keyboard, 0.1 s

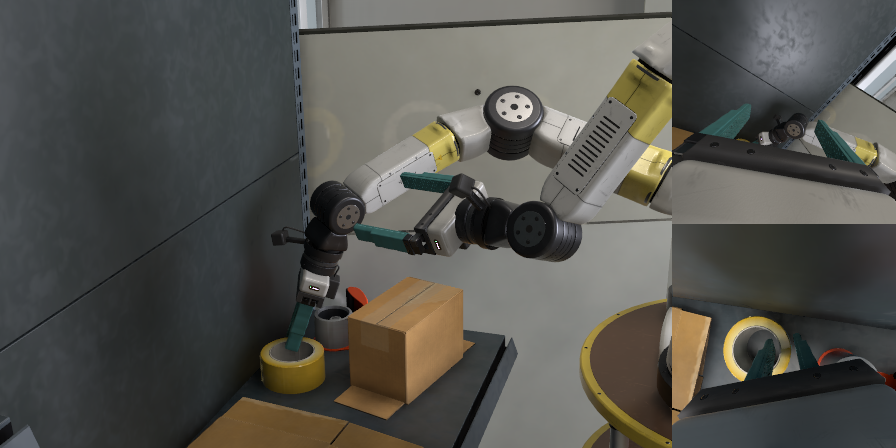R -110 757 1461, -34 94 0, 0 0 100, 33. L 55 440 1254, -73 7 68, 61 -40 69, 110. Camera 813, -2 35 94, 100 5 0

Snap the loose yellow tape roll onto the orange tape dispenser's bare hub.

R> x30
